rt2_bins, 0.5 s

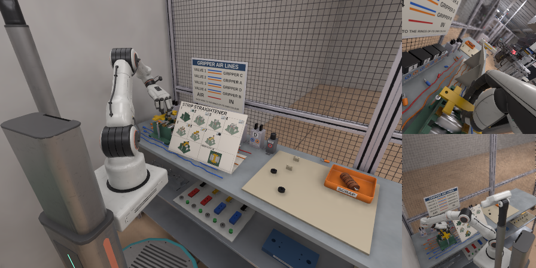R 599 179 162, -3 -6 -100, -27 -96 7, 24, tips 21 42 176, 34 87 178, 9 88 178, -15 61 79, -31 59 72. Base. Camera -408 -561 640, 80 39 -45, 43 -90 -2

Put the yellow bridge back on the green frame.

0 132 128 125 129 130 127 237 128 128 128 128 128 128 128 128 128 128 128 128 128 128 128 128 128 128
